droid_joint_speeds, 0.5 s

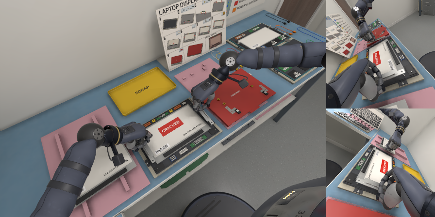R joints 76 55 -92 99 117 -51 -49, 479 -158 32, -11 10 -99, 17 98 8, 0, tips 18 39 106, 19 53 108, 6 45 63, -10 43 56, -22 42 51. L joints 65 47 -75 95 107 -61 -45, 488 120 30, -12 -9 -99, -10 99 -8, 0, tips 18 -38 106, 19 -53 108, 6 -45 62, -10 -43 56, -22 -42 51. Torso joints 644. Base. Camera 216 185 634, 50 -30 -82, -57 -82 -5

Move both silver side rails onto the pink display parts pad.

[0.01, 0.07, 0.01, -0.01, 0.06, -0.05, -0.09, 1.00, 0.000, 0.000, 0.000, 0.000, 0.000, 0.000, 0.000, 0.000, 0.000, 0.000, 0.000, 0.000, 0.000, 0.000, 0.000, 0.03, -0.10, -0.02, 0.02, -0.08, 0.03, 0.14, 1.00, 0.000, 0.000, 0.000, 0.000, 0.000, 0.000, 0.000, 0.000, 0.000, 0.000, 0.000, 0.000, 0.000, 0.000, 0.000, -0.001, 0.000, 0.000, 0.000]
